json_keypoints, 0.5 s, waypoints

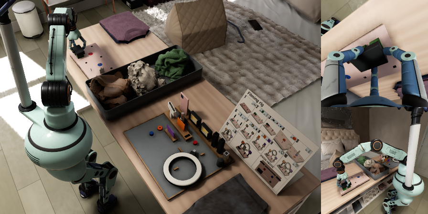R 442 467 885, 0 0 -100, 97 23 0, 53, tips 0 -37 146, 26 15 145, -32 18 146. Base. Camera -498 -999 2098, 53 42 -74, 62 -78 -1
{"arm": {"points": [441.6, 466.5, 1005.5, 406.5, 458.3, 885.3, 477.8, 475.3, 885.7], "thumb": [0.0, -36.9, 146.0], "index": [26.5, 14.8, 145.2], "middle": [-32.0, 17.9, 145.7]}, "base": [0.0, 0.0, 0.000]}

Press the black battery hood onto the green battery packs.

{"arm": {"points": [441.5, 476.3, 998.3, 413.5, 466.9, 878.5, 469.8, 481.2, 878.2], "thumb": [-1.0, -15.5, 138.9], "index": [17.5, 7.8, 142.2], "middle": [-9.2, -5.0, 132.8]}}
